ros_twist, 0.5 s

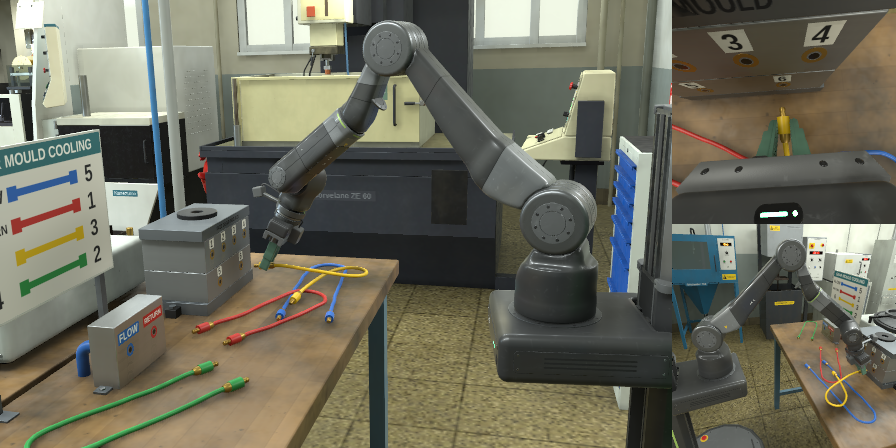R 667 -251 66, 44 -5 -89, -10 -100 0, 17. Base. Camera 278 1255 527, 14 -96 -23, -99 -14 -3

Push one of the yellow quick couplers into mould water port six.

twist: {linear: {x: 0.017, y: -0.002, z: -0.009}, angular: {x: 0.00, y: 0.00, z: -0.01}}
gripper: {position: 0.000}
cmd_vel: {linear: {x: 0.000, y: 0.000}, angular: {z: 0.000}}
